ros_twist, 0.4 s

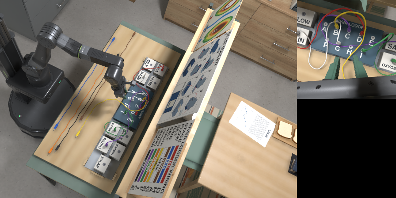R 665 19 178, 32 12 -94, 35 -94 1, 30. Base. Camera 859 -644 1667, -4 43 -90, 90 41 16

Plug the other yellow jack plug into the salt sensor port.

twist: {linear: {x: -0.082, y: -0.135, z: 0.010}, angular: {x: -0.32, y: 0.57, z: 0.73}}
gripper: {position: 0.030}
cmd_vel: {linear: {x: 0.000, y: 0.000}, angular: {z: 0.000}}
